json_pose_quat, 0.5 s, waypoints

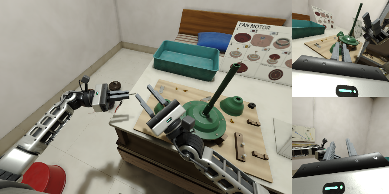R 370 52 239, 55 73 41, 68 -67 30, 35. L 430 138 151, 28 -96 0, -96 -28 0, 9. Base. Head 8 49. Camera 117 11 512, 65 10 -75, 15 -99 0
{"right": {"position": [0.370, 0.052, 0.239], "rotation": [0.246, -0.442, -0.320, -0.802], "gripper": 0.035}, "left": {"position": [0.430, 0.138, 0.151], "rotation": [0.425, 0.566, -0.425, 0.564], "gripper": 0.009}, "base": [0.000, 0.000, 0.000], "head": [0.146, 0.851]}

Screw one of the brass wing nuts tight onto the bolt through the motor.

{"right": {"position": [0.369, 0.052, 0.239]}, "left": {"gripper": 0.000}, "base": [0.000, 0.000, 0.228], "head": [0.144, 0.850]}
